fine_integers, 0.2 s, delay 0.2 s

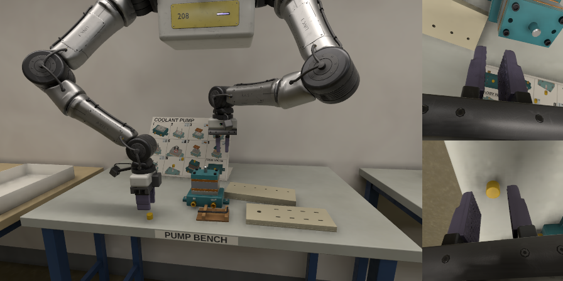R 219 -169 914, 0 0 -100, -100 -8 0, 34. L 70 55 1057, 0 0 -100, 4 -100 0, 18. Base. Camera 817 111 1240, -97 -13 -21, -13 99 -1
21863,-16894,91445,23094,-21270,-21,3387,7037,5519,105709,31390,689,-6,1765,0,0,0

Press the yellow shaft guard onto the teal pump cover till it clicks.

21893,-16124,90028,23103,-21278,-6,3387,7022,15304,105583,31420,703,-20,1765,3,7,0
